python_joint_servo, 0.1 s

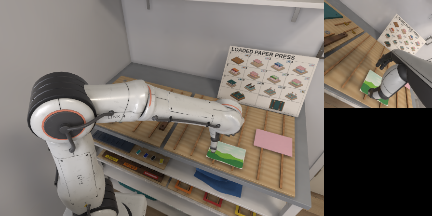R joints 61 0 120 31 43 -82, 397 -386 92, 1 0 -100, 94 -33 1, 90, tips 21 11 177, 34 122 178, 9 122 178, -14 57 94, -30 55 84. Torso joints 444. Base. Camera -159 -250 742, 75 12 -66, 11 -99 -5
arm.servo_j([1.064, 0.007, 2.100, 0.543, 0.759, -1.438])
arm.gripper.move(0.090)
arm.move_thumb(0.021, 0.011, 0.177)
arm.move_index(0.034, 0.122, 0.178)
arm.move_middle(0.009, 0.122, 0.178)
arm.move_ring(-0.014, 0.057, 0.094)
arm.move_little(-0.030, 0.055, 0.084)
torso.move(0.444)
base.move(0.000, 0.000, 0.000)

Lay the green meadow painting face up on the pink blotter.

arm.servo_j([1.131, 0.089, 2.035, 0.564, 0.784, -1.532])
